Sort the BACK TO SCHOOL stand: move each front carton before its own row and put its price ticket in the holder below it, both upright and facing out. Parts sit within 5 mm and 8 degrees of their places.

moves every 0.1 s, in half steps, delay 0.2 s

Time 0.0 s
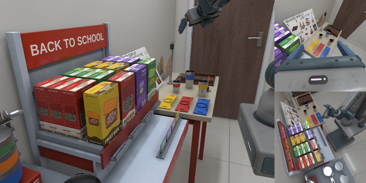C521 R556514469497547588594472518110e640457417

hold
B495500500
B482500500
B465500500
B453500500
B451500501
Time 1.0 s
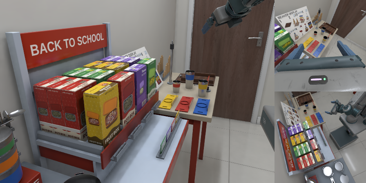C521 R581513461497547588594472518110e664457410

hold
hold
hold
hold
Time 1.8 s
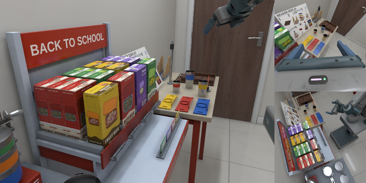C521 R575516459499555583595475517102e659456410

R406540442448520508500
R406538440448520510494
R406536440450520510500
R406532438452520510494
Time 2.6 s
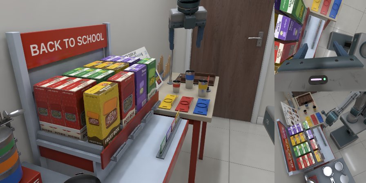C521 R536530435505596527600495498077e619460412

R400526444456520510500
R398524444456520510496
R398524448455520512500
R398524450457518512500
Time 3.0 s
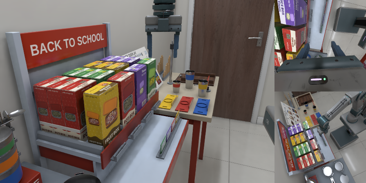C521 R512537422498600491598500483067e602468416

R396522454457518512500
R394520456457520512500
R395518462457520512500
R401516466461518512500
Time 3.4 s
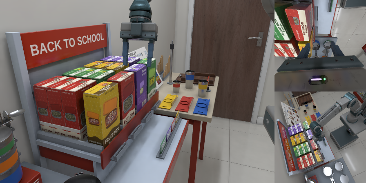C521 R493541413489594467596501471067e587479422

R421514475470514509500
R445510484478510507500
R472502493
hold
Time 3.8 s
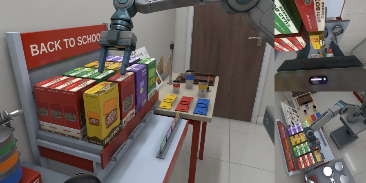C521 R476544407479583448592499462067e576491426

hold
hold
R496516488
R493532476500498500500
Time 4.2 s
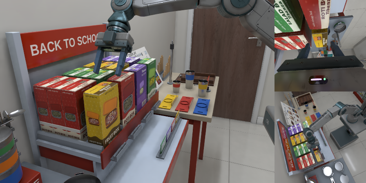C521 R475544407478582447592500461067e575492427

R489540468
R489538470
R491538474
R491538476
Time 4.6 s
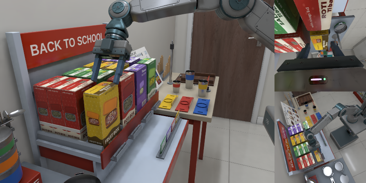C521 R473551402478582447592500462067e573494425

R491534478
R493528482
R496516490
hold
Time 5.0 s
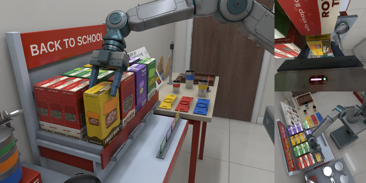C521 R471558397478582447592500462067e571497423

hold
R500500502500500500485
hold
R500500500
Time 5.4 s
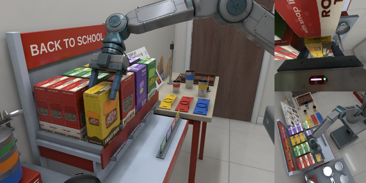C521 R471559397478582447592500462054e570497423

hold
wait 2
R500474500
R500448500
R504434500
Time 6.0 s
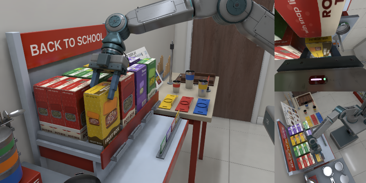C521 R471558397478582447592500462054e571497423

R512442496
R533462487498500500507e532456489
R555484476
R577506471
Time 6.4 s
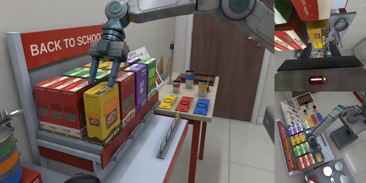C521 R474546396478582447592500462053e574492421

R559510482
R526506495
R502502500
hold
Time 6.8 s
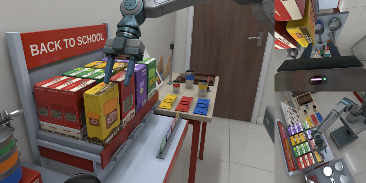C521 R485547392478582447592500461053e584482420

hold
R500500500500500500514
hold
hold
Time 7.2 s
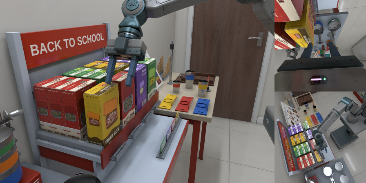C521 R485547392478582447592500462066e584482420

hold
R498498504
R485498517
R473498535
R460498546
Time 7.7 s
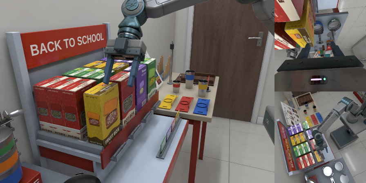C521 R484547393478582447592500462067e583483421

R458496548500498500500
R464496541
R475498529
R489498514
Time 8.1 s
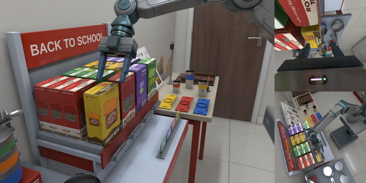C521 R477546401479582447593499463067e575491424

R498498504
R500498500
hold
R498504498
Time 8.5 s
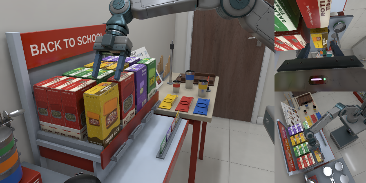C521 R475546404479582447593499463067e574493425

R496520488502500502500
R493538478
R489544472502498500500
R489542474
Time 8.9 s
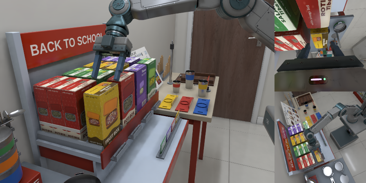C521 R474550402478582447593501462067e573494424

R491538476
R493530480
R496518488
hold
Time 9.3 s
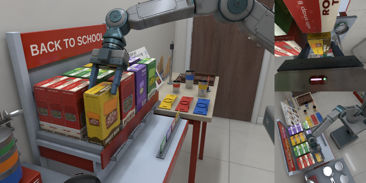C521 R472557397479582447593500463067e571497422

hold
R500498500500500500485
hold
hold
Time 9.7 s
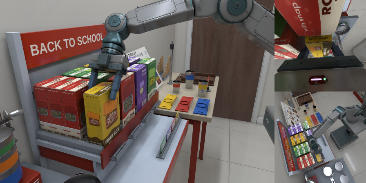C521 R471558396479582447593500463061e570497422

hold
hold
R500500500500500500497
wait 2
R500474500
R502448500
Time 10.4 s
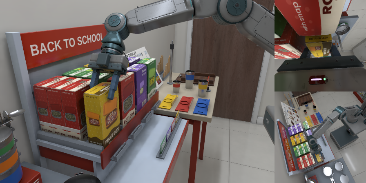C521 R471558396479582447593500463054e570497422

R506432498
R514440495498500500500
R533462487
R555484480
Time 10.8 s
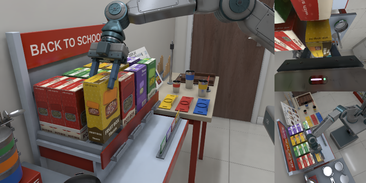C521 R473546395479582447593500463054e572494421

R579504473
R591520476
R590540492e566440495
R586556505
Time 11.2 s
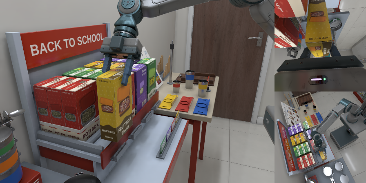C521 R490549390479582447593500463054e585480421

R580568513500502498500
R573574517
R561578516
R546582512502500500500
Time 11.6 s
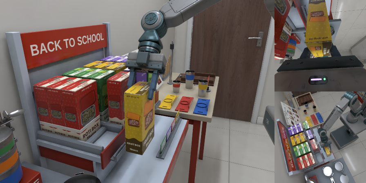C521 R504561392478582447592500462054e594473422

R526584507
R512580502
R504566502
R502548502
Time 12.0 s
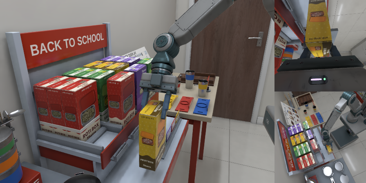C521 R510578394478582447592500462054e592476426

R502524502
hold
hold
hold
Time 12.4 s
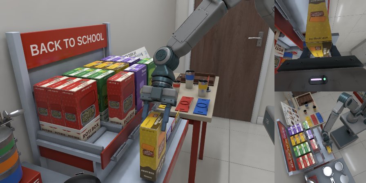C521 R511585394478582447593500462054e589478428

R500502500
R500506498
R500510498
R500510498
R500510500
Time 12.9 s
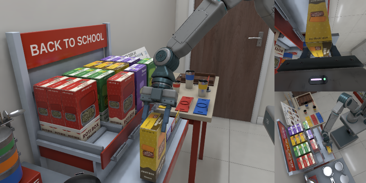C521 R510586394478582447593500462054e588479428

R498510500
R498512500
R500512498
R500498500
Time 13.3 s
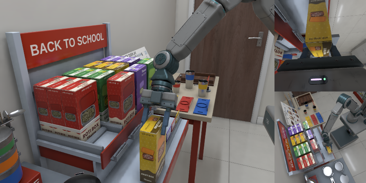C521 R510588393478582447593500462054e587480428

hold
hold
R502500500
hold
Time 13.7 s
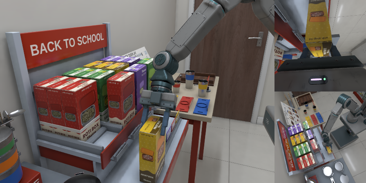C521 R510588393478582447593500462054e587480428

hold
R500500500500500500511
hold
R502498502
R506482512
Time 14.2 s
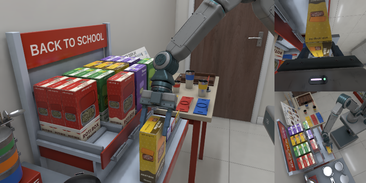C521 R510588393478582447593500462065e587480428

R511462524
R515442537
R514432545
R504422548
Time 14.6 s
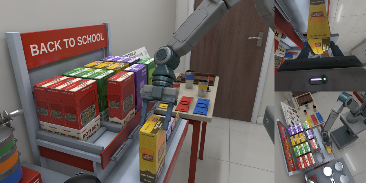C521 R512580399478582447592500462065e592477429

R494414548
R486410547
R480410547
R472416553
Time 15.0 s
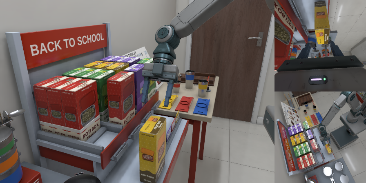C521 R511562409478582447592500462065e599471429

R462424559
R445444564
R433466567498502500500
R425484565
